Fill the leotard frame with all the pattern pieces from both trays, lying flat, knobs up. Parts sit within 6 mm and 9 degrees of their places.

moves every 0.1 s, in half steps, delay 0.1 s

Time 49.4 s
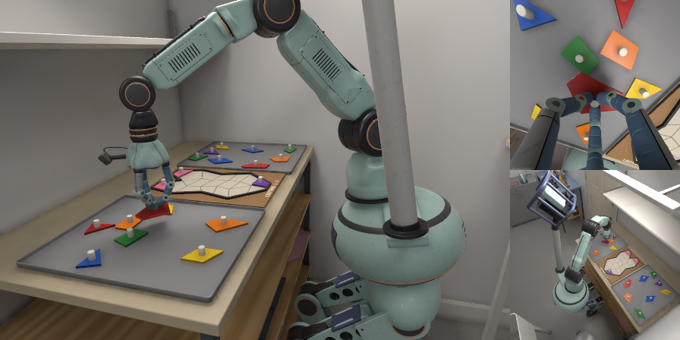C519 R439583443502600498533501594008t500488646i510506646m489506646e513479463

R508492608498508494500
R508494608498508494500
R507496609498510494500
R507498609498510494500
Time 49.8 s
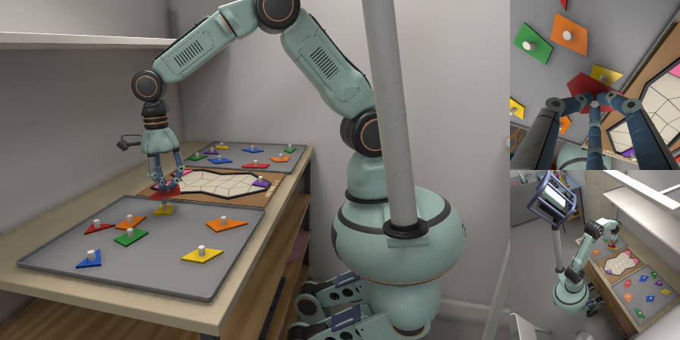C519 R441581467506600495540502592008t500488646i510506646m489507646e515478472

R508498608498508494500
R507500609499508496500
R506502608499508496500
R506504608498508494500
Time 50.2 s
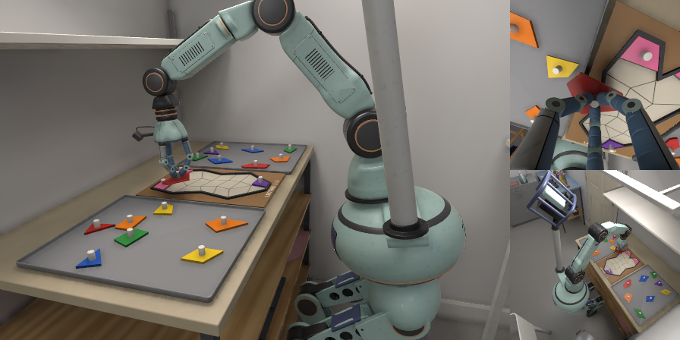C519 R443581491509599492546503589008t500488646i510506646m489507646e514479481

R507506609498508494500t500512494m514491491
R508508611498508494500
R509510605498508494500i485491491
R507512586499508496500
